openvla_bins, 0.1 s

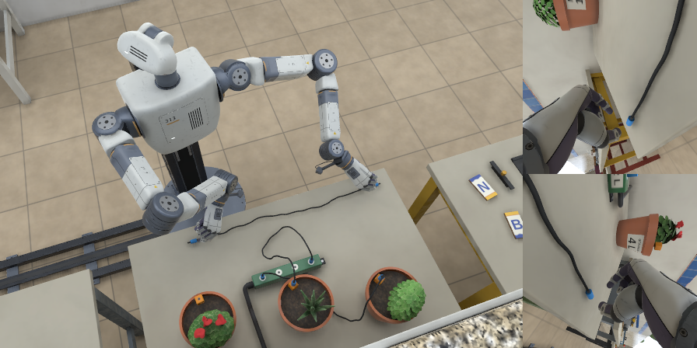R -225 217 1582, -72 53 45, 32 83 -46, 17, tips 15 24 124, 15 69 126, 6 43 74, -10 40 66, -21 39 60. L 421 28 1678, 73 11 67, -31 -83 47, 18, tips 15 -24 125, 15 -69 125, 7 -44 74, -10 -40 66, -21 -39 60. Base. Camera 1540, -1 -49 -87

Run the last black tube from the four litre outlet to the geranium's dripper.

125 131 133 128 128 128 45 128 128 128 128 128 128 128 128 128 128 128 128 128 128 128 131 130 133 128 128 128 49 128 128 128 128 128 128 128 128 128 128 128 128 128 128 128 128 128 128
